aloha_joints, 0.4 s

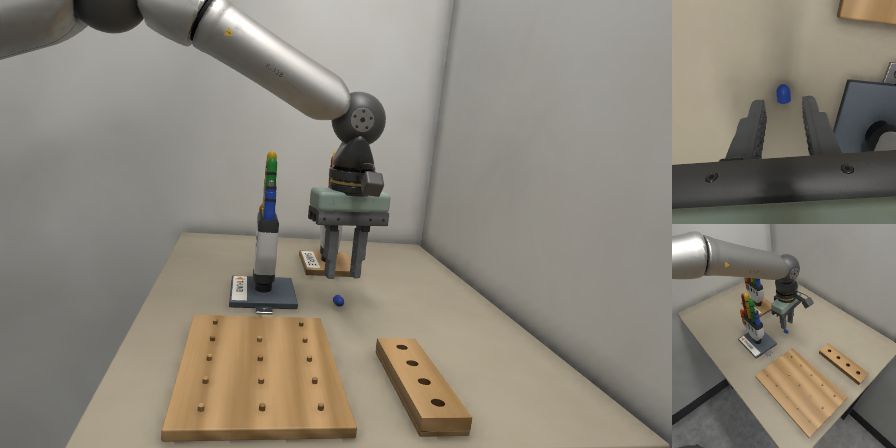R joints -9 59 -12 59 11 63 -104, 720 41 60, 0 0 -100, -98 -21 0, 31. Torso joints 497. Base. Camera 577 -678 281, 17 96 -20, 98 -15 10
[-0.158, 1.029, -0.207, 1.024, 0.199, 1.108, -1.820, 0.28, 0.497, 0.000, 0.000, 0.000]

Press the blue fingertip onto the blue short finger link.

[-0.158, 1.033, -0.206, 1.028, 0.200, 1.098, -1.818, 0.28, 0.497, 0.000, 0.000, 0.000]
